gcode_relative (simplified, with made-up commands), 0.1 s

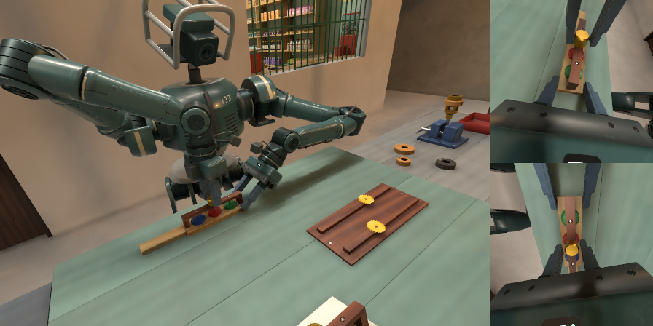R 341 -87 63, 1 0 -100, 95 31 1, 33. L 332 -11 21, 10 -79 -61, -99 -13 0, 47. Base. Camera 833 -189 415, -82 33 -47, 42 90 -10

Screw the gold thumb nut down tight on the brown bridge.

T1 G91 G1 X0.0 Y0.0 Z0.0 A-0.1 B0.0 C6.8 S40.1
T2 G91 G1 X0.0 Y0.0 Z0.0 A0.0 B0.0 C0.0 S36.6
